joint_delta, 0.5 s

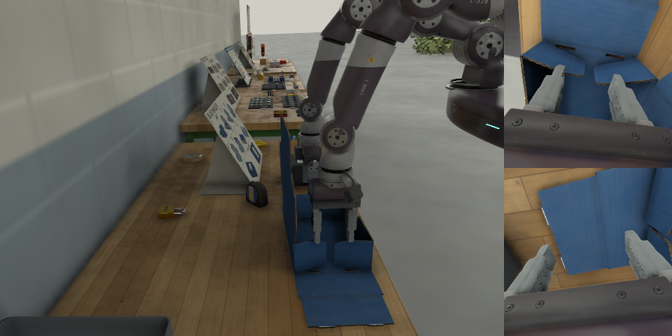R joints 6 63 6 93 10 18 -16, 477 -221 62, 1 5 -100, -1 100 5, 94. L joints -10 56 15 88 1 21 -80, 475 113 83, 0 0 -100, 100 1 0, 59. Torso joints 815. Base. Camera 629 848 505, 1 -94 -34, -100 0 -4

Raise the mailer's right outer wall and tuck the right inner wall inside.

R529562513436588501386500 L502517500487495501508502 T499 B500500500
